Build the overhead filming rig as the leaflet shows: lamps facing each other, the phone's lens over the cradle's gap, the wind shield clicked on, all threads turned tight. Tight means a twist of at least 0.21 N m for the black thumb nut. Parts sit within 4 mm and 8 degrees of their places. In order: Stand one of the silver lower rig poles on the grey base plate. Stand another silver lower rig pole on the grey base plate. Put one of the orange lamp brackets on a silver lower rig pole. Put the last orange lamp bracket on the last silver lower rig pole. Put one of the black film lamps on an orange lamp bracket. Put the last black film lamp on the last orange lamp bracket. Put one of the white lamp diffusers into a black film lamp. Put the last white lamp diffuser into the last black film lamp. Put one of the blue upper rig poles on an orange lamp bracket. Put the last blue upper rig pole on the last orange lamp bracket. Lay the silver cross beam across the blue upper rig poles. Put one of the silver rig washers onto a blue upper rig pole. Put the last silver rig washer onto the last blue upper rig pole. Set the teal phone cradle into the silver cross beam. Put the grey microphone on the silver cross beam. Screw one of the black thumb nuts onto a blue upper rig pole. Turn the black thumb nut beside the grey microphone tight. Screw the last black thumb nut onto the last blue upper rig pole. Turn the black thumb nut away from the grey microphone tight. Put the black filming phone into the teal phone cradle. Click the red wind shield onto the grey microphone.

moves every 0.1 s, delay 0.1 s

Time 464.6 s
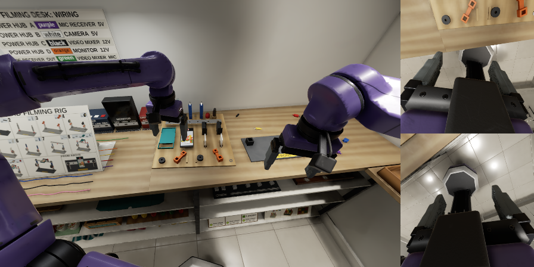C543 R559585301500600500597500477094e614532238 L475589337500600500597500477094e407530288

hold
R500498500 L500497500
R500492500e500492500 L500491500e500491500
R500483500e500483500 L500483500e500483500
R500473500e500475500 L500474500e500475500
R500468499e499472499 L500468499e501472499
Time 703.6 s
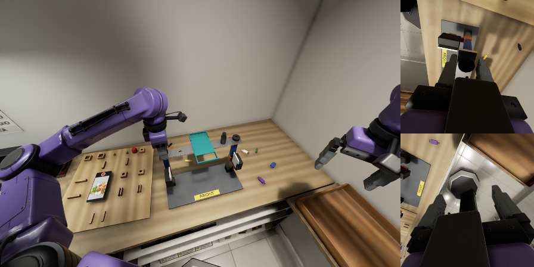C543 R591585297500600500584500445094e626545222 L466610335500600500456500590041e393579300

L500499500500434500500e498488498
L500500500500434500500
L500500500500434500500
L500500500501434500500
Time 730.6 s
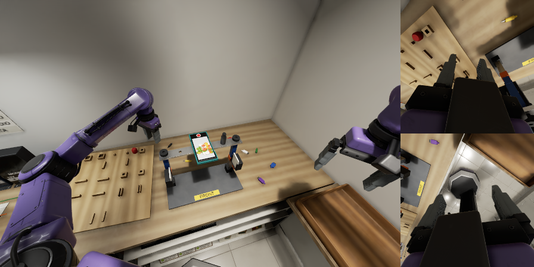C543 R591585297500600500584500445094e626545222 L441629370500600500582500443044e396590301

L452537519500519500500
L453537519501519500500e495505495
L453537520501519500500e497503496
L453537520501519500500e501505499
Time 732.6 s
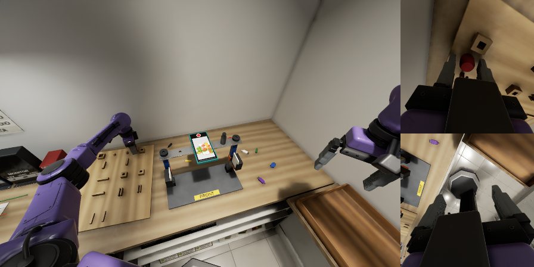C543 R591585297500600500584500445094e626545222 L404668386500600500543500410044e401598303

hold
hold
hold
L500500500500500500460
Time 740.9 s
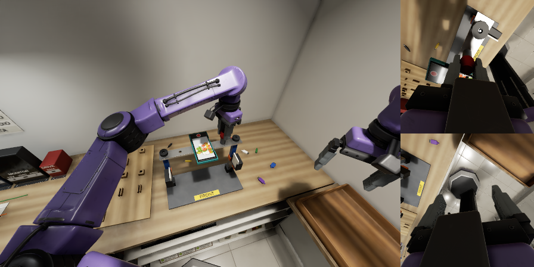C543 R591585297500600500584500445094e626545222 L524602350500600500550500413028e449567318

hold
L500500500500500500515
hold
hold
hold
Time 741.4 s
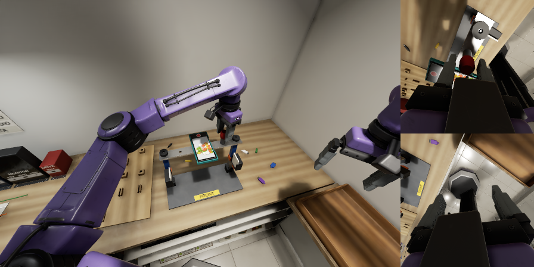C543 R591585297500600500583500445094e626545222 L524602350500600500550500413043e450567318

L500491500
L500475500
L497462498e502478495
L492458495501500498500e494478496
L482467490503500495500e473489499
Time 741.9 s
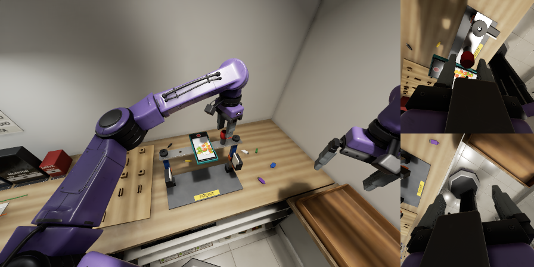C543 R591586297500600500583500445094e626545222 L524593350500600500550500413043e450560316

L470480484506500490500e449502502
L459492479507500487540e430515500
L453497477508500485540e424521495
L451499475508500485540e425525488
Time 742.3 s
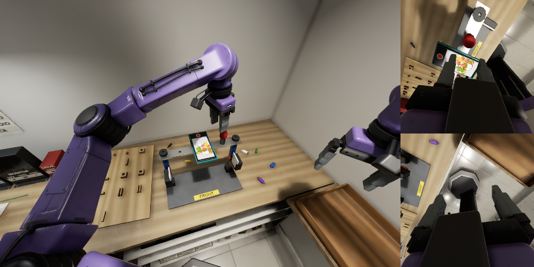C543 R591585297500600500584500445094e626545222 L513586345512599508550501413067e429563316

L452499474508500485512
L461500478506500488500
L477500487
hold
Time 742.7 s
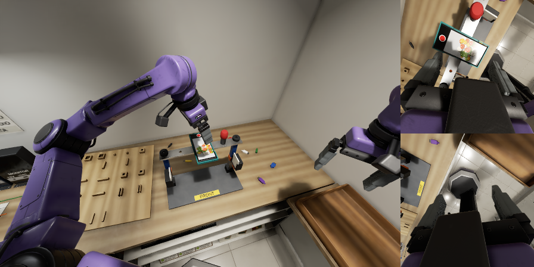C543 R591585297500600500584500445094e627545222 L498585337529594517550501413094e408570310

hold
hold
hold
L499500499
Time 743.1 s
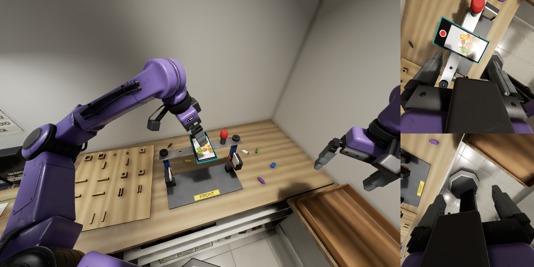C543 R591586297500600500584500445094e626545222 L497586336529594517550500413094e407570310

hold
L498500499
hold
L499500499
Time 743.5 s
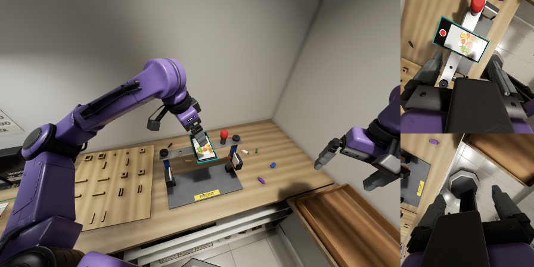C543 R591585297500600500583500445094e627545222 L497586336529594517550500413094e407570310

hold
hold
hold
hold
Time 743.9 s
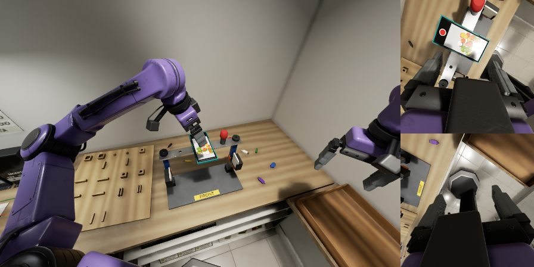C543 R591585297500600500584500445094e626545222 L497586336529594517550500413094e407570310

hold
hold
hold
L500500500
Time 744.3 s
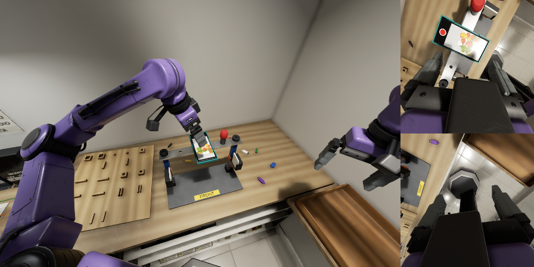C543 R591585297500600500584500445094e626545222 L497586336529594517550500413094e407570309

hold
hold
hold
hold
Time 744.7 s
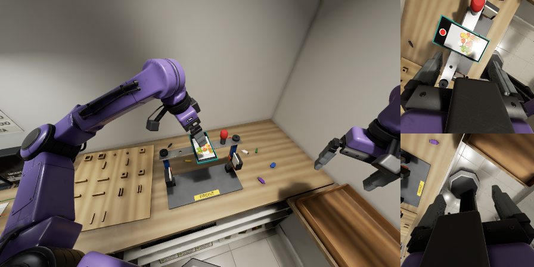C543 R591585297500600500584500445094e626545222 L497586336529594517550500413094e407570310

done
